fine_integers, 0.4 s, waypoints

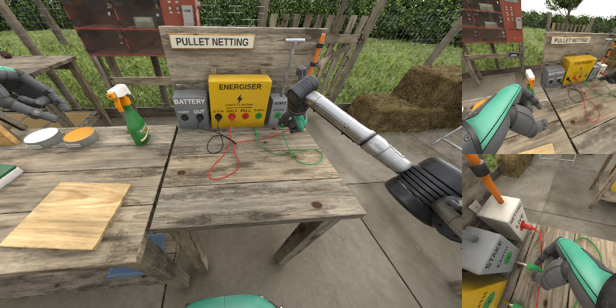R 705 -277 63, 53 34 -78, -2 -91 -41, 3, tips 16 33 124, 16 58 126, 7 45 63, -10 43 56, -22 42 51. L 510 335 248, -2 -64 -77, -100 4 -1, 11, tips 15 -28 125, 15 -66 125, 6 -43 74, -10 -40 66, -21 -39 60. Base. Head -5 32. Camera 182 -8 420, 71 -7 -70, -9 -100 2
70528,-27720,6348,-26313,1907,-7420,342,1605,3292,12416,1608,5781,12573,690,4486,6299,-1039,4257,5618,-2186,4170,5109,51049,33537,24783,17755,-18548,6573,1143,1493,-2810,12462,1542,-6599,12548,583,-4306,7387,-994,-4041,6612,-2108,-3894,5961,0,0,0,-873,5601

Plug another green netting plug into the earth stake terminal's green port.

72135,-27987,6542,-26355,1729,-7128,0,1700,4029,12217,1728,4980,12308,687,4484,6282,-1061,4288,5603,-2126,4106,5120,51042,33511,24791,17754,-18547,6575,1137,1556,-2733,12489,1514,-6599,12559,569,-4318,7410,-999,-4052,6617,-2075,-3885,5959,4,16,3,-871,5600
